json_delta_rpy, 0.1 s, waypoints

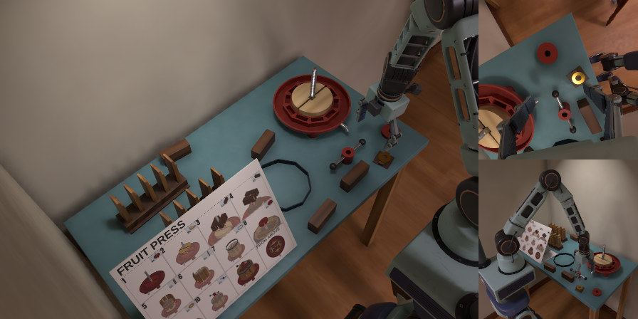R 404 -204 868, 7 -3 -100, -98 17 -8, 112. Base. Camera 6 577 1919, 47 -33 -82, -65 -75 -7

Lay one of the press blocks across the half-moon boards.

{"arm": {"position": {"x": -4.9, "y": 14.8, "z": -0.9}, "rotation": {"roll": -0.4, "pitch": 1.0, "yaw": 12.1}}, "base": {"forward": 0.2, "left": 0.0, "turn_left": 0.0}}
